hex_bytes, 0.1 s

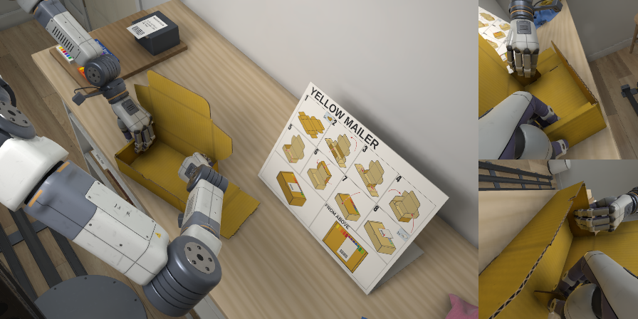R -89 1010 773, 35 82 45, -79 0 62, 0, tips 15 40 124, 18 52 126, 4 53 125, -12 53 122, -29 49 109. L -287 1006 886, -4 99 -13, -80 4 60, 5, tips 14 -40 124, 20 -60 126, 4 -60 125, -12 -60 121, -13 -32 66. Base. Camera 1907, 0 77 64, 100 0 0

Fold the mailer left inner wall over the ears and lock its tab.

800800800800800800FFF8008008008047F27F4800800800800800800800800800800800800800800800FFF800800800800800800800800800800800800800800800800800800
